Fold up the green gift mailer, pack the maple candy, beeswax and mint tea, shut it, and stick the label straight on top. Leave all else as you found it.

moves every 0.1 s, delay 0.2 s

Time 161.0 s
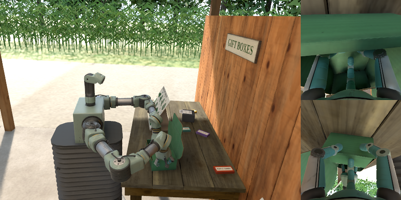C521 R531708529511591541405497530049t500468647i529517647m473516646e478663453 L528722570516597481578499563028t500523646i518490645m480488647e496659648

R512524508479506488500m499501501
R512524506482505488500 Li536485506
R511524504486505489500m502499500
R508518503491503492500t500499499m504498500
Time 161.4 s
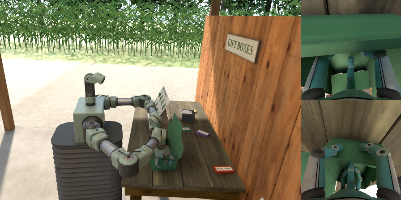C521 R535715532525595519408517534053t500468647i529517647m467519647e486664460 L528722570516597481578499563028t500523646i518489645m480488647e496659648

Rm505497499
hold
Rm504497499
Rt500502500i497498499m504497499
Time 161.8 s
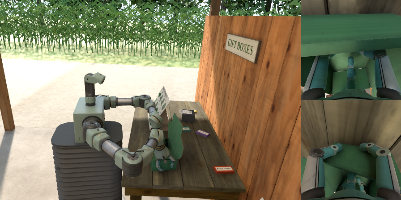C521 R537720533532594512410526535052t500467646i529517647m469518647e488665462 L528722570516597481578499563028t500523646i518489645m480488647e496659648

Rt500506499i492495498m508495498
Rt500507498i491495497m509494497
Rt500505499i493496498 Li536485506
Ri497499500m505497499
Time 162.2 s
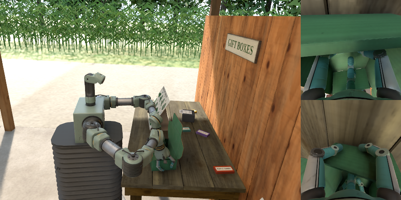C521 R537720533532594512410526535043t500470646i524513645m473516646e489666462 L528722570516597481578499563028t500523646i518490645m480488647e496659648

Rt500500501i499501501m502499500
Ri501502500m501499500
Rt500502500i497500499m504497499
Rt500510497i488494495m513492495
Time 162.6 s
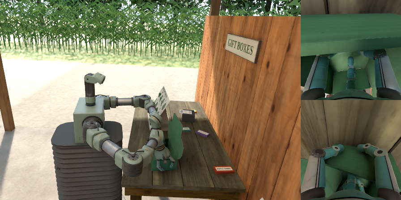C521 R537720532532594512410526535042t500471646i524513646m474515646e489665462 L528722570516597481578499563028t500523646i518490645m480488647e496659648

R500499500501500499500t500518492i478488489m523486488
Rt500520490i475487486m526485485
R499499500501500498500t500520491i477490488m526485485 Li536484506
R499498501501499498500
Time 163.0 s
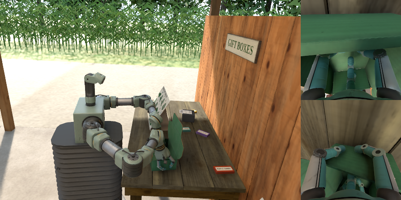C521 R537720532532594512410526535026t500477644i515503641m479513644e488666462 L528722570516597481578499563029t500523646i518490645m480488647e496659648

R498498501501499498500i484497492
hold
R499498501501499499500m522485487 Li534484506
R500498501502499498500t500510495i489500495
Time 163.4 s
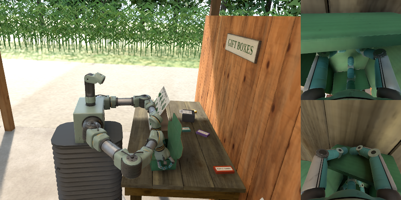C521 R537720532534593513411528535012t500485642i508499638m485511643e487666461 L527722570516597482578499563030t500523646i520489645m480488647e496659648

Rt500512495i487498494m517488490 Li532485506
R500497501502499498500 Li531485506
Rm517488489
R500498501501499498500t500514494i485497492m519486487 Li530485506
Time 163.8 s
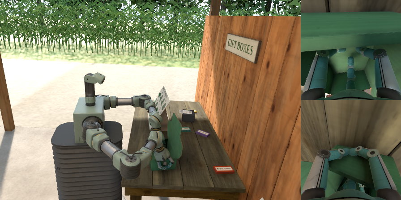C521 R538720532535592515411528535006t500488642i507498639m489509642e486667460 L527722570516597482578499563030t500523646i521489645m480488647e496659648

R500499501501499498500t500514493i484497491m520486486 Li529485506
R500499500
R500499500501499499500 Li528485506
hold
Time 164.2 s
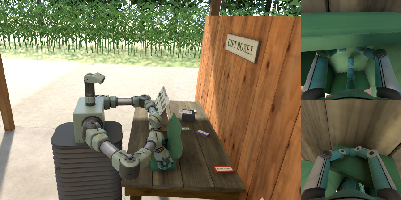C521 R538720532537592516411529535005t500489643i506498639m489509643e485667459 L527722570516597482578499563030t500523646i521489645m480488647e496659648

Li527485507
hold
Li527486507
Li526486507
hold
R500501501500500498500t500511494i487497493m518486488
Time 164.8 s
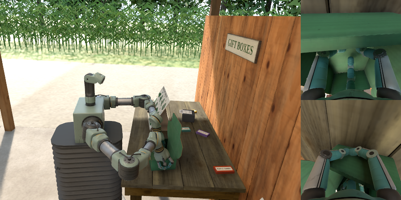C521 R538720531537591517411529535005t500489643i506499639m489510643e485667459 L527722571516597482578499563030t500523646i520489645m480488647e496659648

R499504501500500494500t500510495i489498495m516487490
R498507500500501492500t500509495i490499495m515488490 Li526486507
R498510500500501490500t500508496i491500496m514489491
R497513500500501490500m513489492 Li526486507
R497515500500501490500t500507496i492501497
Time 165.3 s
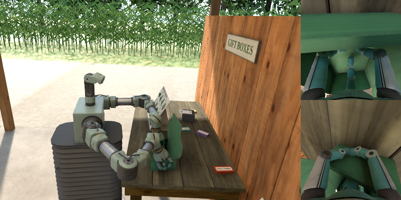C521 R538720531544588517414536536006t500488643i506498639m489509643e483669458 L527722571516597482578499563029t500523646i519489645m480488647e496659648

R497516499499500491500m513491493
R497516499499501491500t500507497i493502498 Li526485507
R497518499499501491500m514493493
R497521499499501490500
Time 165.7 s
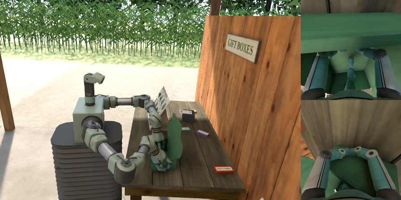C521 R537722531553583517418544537006t500488643i506498639m487506643e481671456 L527722571516597482578499563029t500523646i519489646m480488647e496659648

R496521499499500490500
R496522499
hold
R494525500501500495500
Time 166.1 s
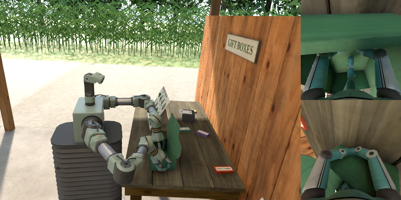C521 R538721531558580516422550537005t500490643i506501641m489511644e481672456 L527722571516597481578499563029t500523646i518489646m480488647e496659648

hold
Li528485506
hold
R492525499t500502498i494499497m511489493 Lt500505501i533482505m495498500
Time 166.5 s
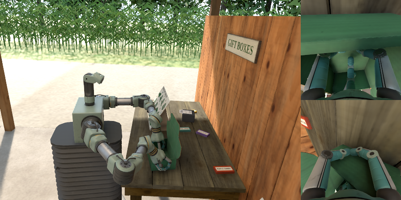C521 R538721531560579516423552536006t500491643i506501641m489513644e481672456 L527722571516597481578499563029t500523646i518490646m480488647e496659648

R492522500502500498500t500488503i508507503m498497499 L498509500t500510501i539478503m491495500
R492518500502500499500t500463506i532521508m474512504 L497506500t500509500i541477502
R492513500501500499500t500451504i546529506m460519503 L495503501i542477502
R493508500501500499500t500462500i538523502m462518501 L493501501i541478501m498499500
R494503500t500480498i538524500 L492500502i538480500
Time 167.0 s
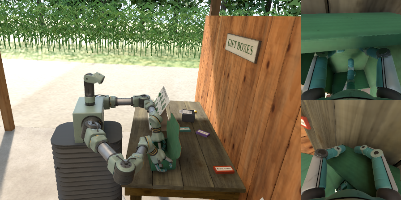C521 R538721531557580516421549537055t500457649i522511646m468522648e481672456 L527722571516597481578499563047t500533647i526484646m472484647e496658648

R496498500499501497500i542529498 L492496502
R495495499499501498500i545532496 L492486502
R495492499499501501500i546533493 L494475501i522489500
R491484499500500505500i544532491 L496464500i510496500
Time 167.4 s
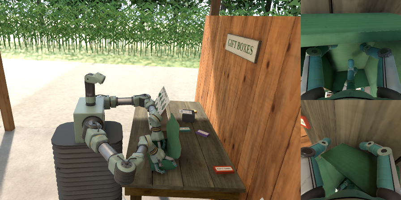C521 R537719532558580516422550537095t500437647i538517645m446532647e481671456 L526720571515597482578500563066t500533646i549472648m471483647e496657648

R486475498500500508500i541531489 L497456500i479512501
R482467498500499510500i534528487 L497455500i471516500
R481459498500500510500i520519489 L497454500i474514499
R482450499500500510500i489494505 L497448501i486507498
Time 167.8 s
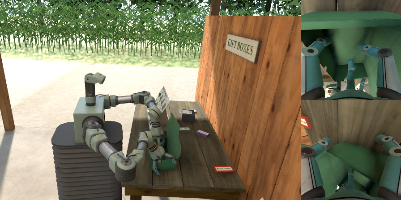C521 R535714531554583515419546536124t500437647i573542641m445532647e481668456 L525710571516597482578499563065t500533646i549473649m471483647e495651649

R483443497501502510500i477483510 L497441501
R489434492502507509500i476482509 L497432501
R496428483504515509500i485489505 L496426500
R504429471507528509500i493495502 L495423500
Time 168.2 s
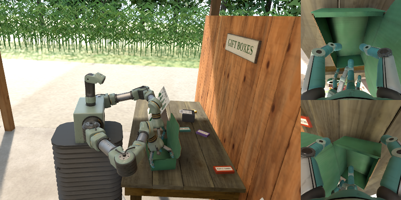C521 R529696529544589515415536538117t500437647i562537645m445532647e481656456 L525691571516597482578499563050t500533646i529483647m471483647e493638648

R509436459510540511500 L495421500
R513449451511549512500 L495421500
R515462446511554512500 L495421500
R516474444509557510500 L495421500
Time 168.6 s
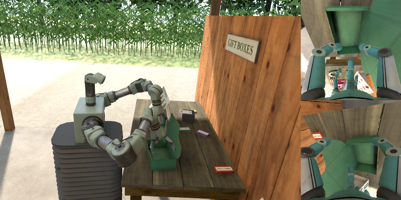C521 R531678520539592509427524564111t500437647i556532647m445532647e479647456 L524670571516597482578499563050t500533646i529483647m471483647e489626646

R515483447507554508500 L495426501
R510490462505539505500 L496447501
R505494479502522503500 L497470501
L498490501
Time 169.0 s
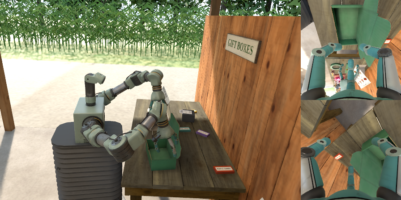C521 R537670501529596497479509597111t500437647i555532647m445532646e476639455 L523643570516597482578499563050t500533646i529483647m471483647e480608639

hold
hold
hold
R498499501
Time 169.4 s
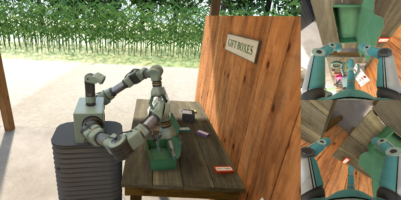C521 R538669499527596496486508599111t500437647i555532647m445532646e476638456 L522641570515597482578499563050t500533646i529483647m471483647e479607638

hold
R497499501
hold
hold
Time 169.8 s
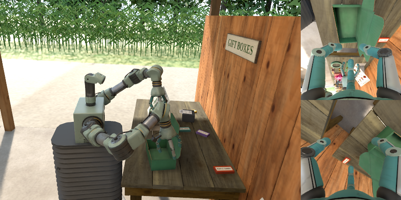C521 R538669499527596496486509599111t500437647i555532647m445532646e476638455 L522641570516597482578499563050t500533646i529483647m471483647e479607638

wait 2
R499497501 L498497501
R499491501e500492500 L498492501e501495498
R499483501e500484500 L498484501e501487498
R498474501e500475501 L498475501e501478497
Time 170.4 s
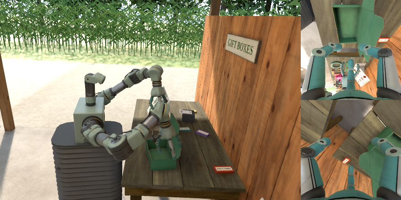C521 R538669499527596496486509599111t500437647i555532647m445532647e475638455 L522641570516597482578499563050t500533646i529483647m471483647e479607638

R498467501e501471501 L498467501e499472496
R498466501e502470501 L499466501e499471496
R499466501e502470502 L499466501500501500500e500470496
R499467501e502470501 L499468501e501471497
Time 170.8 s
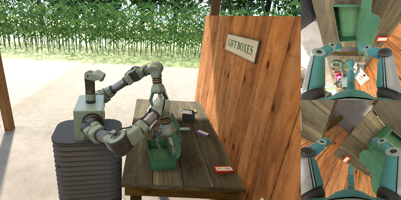C521 R538661499527596496486509599111t500437647i555532647m445532647e475629456 L522633570516597482578499563050t500533646i529483647m471483647e478598638

R499468501e502471501 L499469501e501471498
R499469501e501471500 L498469501e501472498
R498469501e501472500 L498470501e501472498
R498469501e501472500 L498469502e501472498
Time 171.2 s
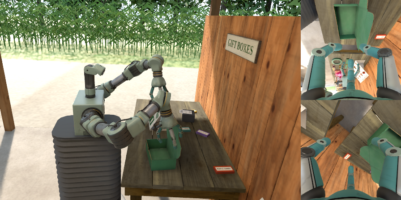C521 R538651499527596496486509599111t500437647i555532647m445532647e475619456 L523623570515597482578499562050t500533646i529483647m471483647e478589637

R498469501e501472501 L498470502e501472498
R499471501e502473500 L498471502e502473498
R499476501e501475499 L498476501e504476500
R499483501e501483499 L498484501e504483500
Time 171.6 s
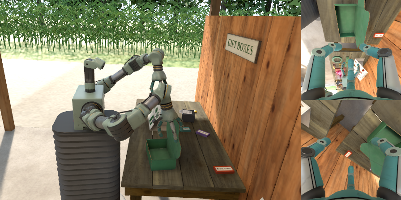C521 R538642499527596496486509599111t500437647i555532647m445532646e475610456 L522614570515597482578499562050t500533646i529483647m471483647e478579637

L499492501
hold
hold
hold
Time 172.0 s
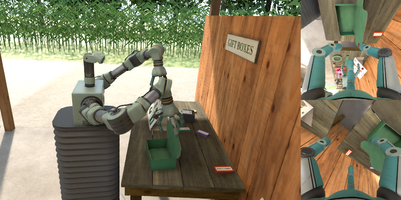C521 R538637499527596495486509599111t500437647i555532647m445532647e475605455 L522609570515597482578499562050t500533646i529483647m471483647e479575638

R498497502
hold
B500501501
B503508506
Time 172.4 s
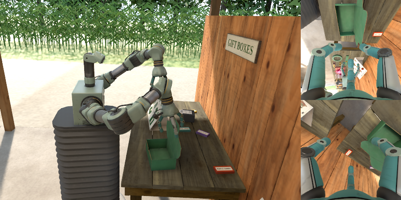C521 R538637499527596496486509599111t500437647i555532647m445532646e475605455 L523609570515597482578499562050t500533646i529483647m471483647e479575638

B506520515
B510535526
B513548535
B516558542
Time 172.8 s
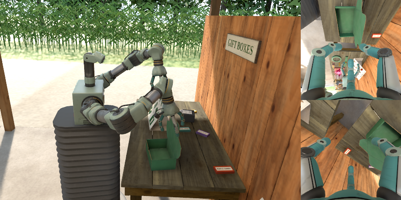C521 R541638509527596497482508598111t500437647i555532647m445532647e481605466 L523609579516597483576499565050t500533646i529483647m471483647e477575649

B518563545
B518563547
B517560545
B514554540
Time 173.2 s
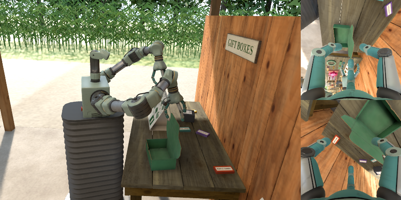C521 R551637555527596499470509595111t500437647i555532647m445532646e496605501 L525609624518597484567500574050t500533646i529483647m471483647e470575682

B512544532
B509531523
B505517513
R501500496501500500500 B504509507
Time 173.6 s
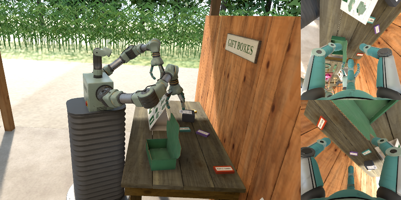C521 R553637588528596502462509592111t500437647i555532647m445532646e504605528 L521609653520597486560500580050t500533646i529483647m471483647e462575706

B507512510
R500500496 B515523519
B522536530
B528547538
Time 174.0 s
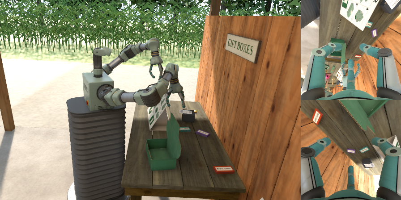C521 R556638594527596505459507591111t500437647i556532647m445532647e508606538 L521609658520597488557498582050t500533646i529483647m471483647e460575714

B531554544
B533558546
B533557546
B531553543
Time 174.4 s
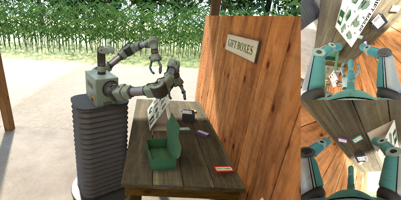C521 R561637642527596506448509585111t500437647i556532647m445532646e521605575 L519610702521597488547500588050t500533646i529483647m471483647e451575745

B526545538
B521536530
B515525521
B508513510
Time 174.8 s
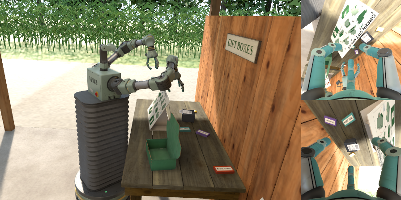C521 R560637678526596509439509579111t500437647i556532647m445532646e527606608 L512609733522597491538500593050t500533646i529483647m471483647e441575769

hold
hold
hold
hold
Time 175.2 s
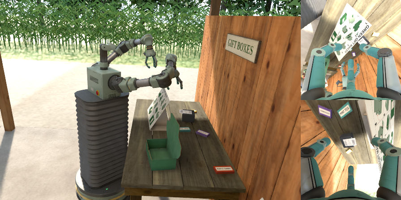C521 R560637684526596510438508578111t500437647i556532647m445532646e528606614 L511609738523597492536500593050t500533646i529483647m471483647e439575774

hold
hold
L497499503
hold
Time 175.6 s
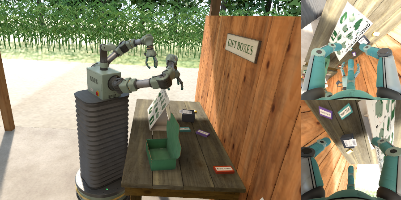C521 R560637684526596510438508578111t500437647i556532647m445532646e528605615 L511609738522597492536500593050t500533646i529483647m471483647e439575775

hold
hold
hold
hold
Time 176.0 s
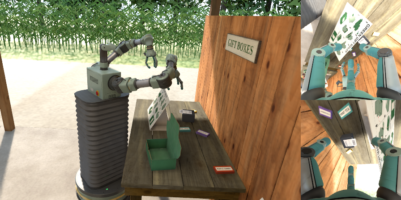C521 R560637684526596510438508578111t500437647i556532647m445532647e528605614 L511609737522597492536499593050t500533646i529483647m471483647e439575774

hold
R512504489502516505500
R527511477504532510500 L498499499
R540523466505545514500
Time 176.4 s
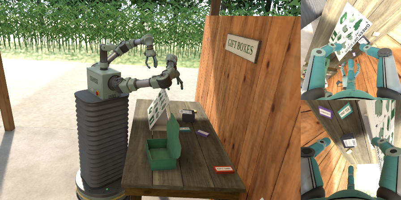C521 R560637684526596510438508578111t500437647i556532647m445532647e528605615 L511609738522597492536499593050t500533646i529483647m471483647e439575774

R543535463505549515500
R541548465503547514500
R536557469501543512500
R529564475500536510500
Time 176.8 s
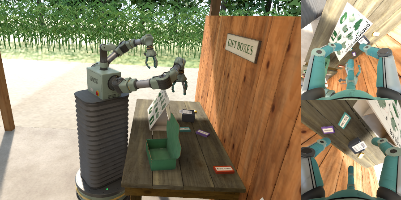C521 R574647673513599505485497599111t500437647i556532647m445532646e529609614 L511609737522597492536499593050t500533646i529483647m471483647e439575774

R523568479499530507500
R518572483499523505500
R514574486499519504500
R510575490499514503500
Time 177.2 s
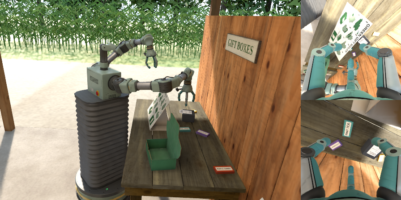C521 R583669666503600501522498598111t500437647i555532647m445532646e531616615 L511609738522597492536499593050t500533646i529483647m471483647e439575774

R507576492499510502500
R505576495500507501500e506527511
R503572497500504500500e506527511
R501552498
